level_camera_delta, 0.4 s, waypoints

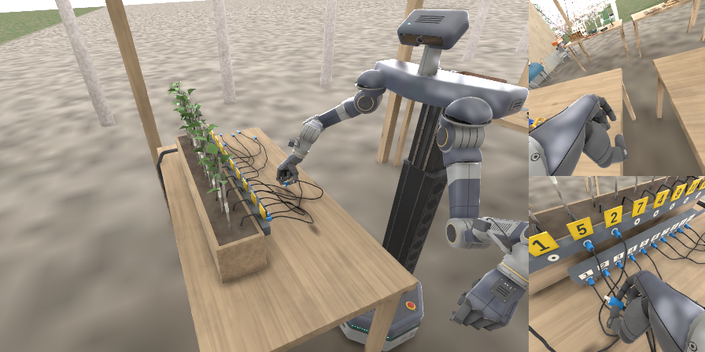R 68 696 984, 4 84 -55, -81 34 47, 3, tips 19 33 106, 18 59 108, 6 45 63, -10 43 56, -22 42 51. L 410 631 373, -20 96 21, 73 0 68, 15, tips 17 -26 107, 17 -68 107, 6 -44 74, -10 -40 66, -22 -39 60. Base. Camera 854, -3 55 84, 100 5 0

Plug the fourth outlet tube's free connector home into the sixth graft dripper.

R405502611497534487497t500504497i501494497m500500500r500500500l500500500 L500500500500500500499i500500500m500500500r500500500l500500500 B500500500
